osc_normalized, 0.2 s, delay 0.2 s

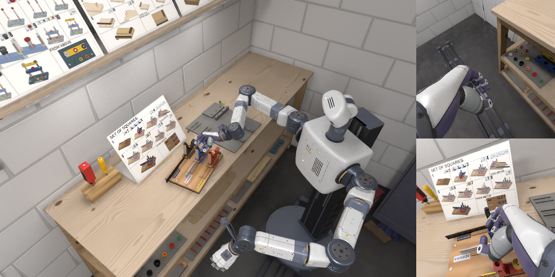R 569 -359 138, 76 20 -62, 25 -97 -1, 11, tips 17 28 107, 18 66 108, 6 43 74, -10 40 66, -21 39 60. L 690 153 28, -13 -40 -91, -94 -25 24, 18, tips 15 -31 124, 21 -64 125, 4 -63 125, -12 -64 122, -27 -66 110. Base. Camera 951 637 1253, -29 -66 -70, -91 41 -1

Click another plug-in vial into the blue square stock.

[0.000, 0.000, -0.019, 0.000, 0.000, 0.000, 0.76, 0.000, 0.000, 0.000, 0.000, 0.000, 0.000, 0.000, 0.000, 0.000, 0.000, 0.000, 0.000, 0.000, 0.000, 0.000, 0.000, 0.000, 0.000, 0.000, 0.000, 0.000, 0.62, 0.000, 0.000, 0.000, 0.000, 0.000, 0.000, 0.000, 0.000, 0.000, 0.000, 0.000, 0.000, 0.000, 0.000, 0.000, 0.000, 0.000, 0.000]
